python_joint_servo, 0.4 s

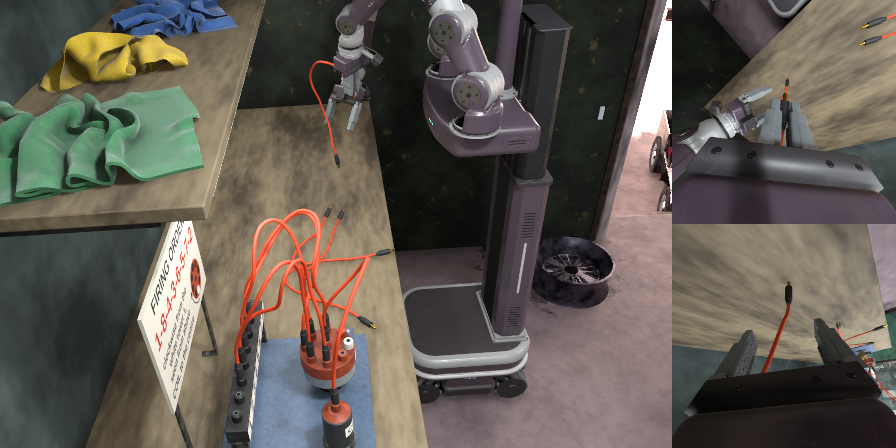R joints 28 17 57 93 81 35 -159, 404 -229 962, 34 46 -82, -81 59 -1, 80. L joints -36 28 -12 118 17 38 -25, 363 -87 1142, 1 -24 -97, 75 64 -15, 13. Torso joints 816. Base. Camera 429 1545 1831, 0 -81 -58, -100 4 -6
right.servo_j([0.489, 0.292, 1.000, 1.627, 1.408, 0.614, -2.774])
right.gripper.move(0.080)
left.servo_j([-0.637, 0.494, -0.215, 2.057, 0.304, 0.670, -0.443])
left.gripper.move(0.013)
torso.move(0.816)
base.move(0.000, 0.000, 0.000)

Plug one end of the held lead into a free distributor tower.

right.servo_j([0.455, 0.486, 0.975, 1.525, 1.380, 0.585, -2.716])
right.gripper.move(0.045)
left.servo_j([-0.636, 0.495, -0.215, 2.057, 0.306, 0.668, -0.446])
left.gripper.move(0.000)
